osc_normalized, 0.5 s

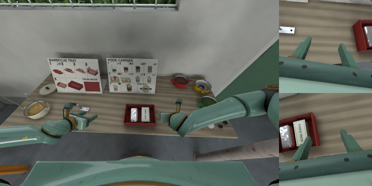R 363 -163 169, 58 -2 -82, -2 -100 1, 72. L 366 301 159, 68 -18 -71, -27 -96 -2, 68. Base. Head 0 52. Camera 118 0 682, 62 0 -78, 0 -100 0

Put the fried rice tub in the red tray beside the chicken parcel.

done
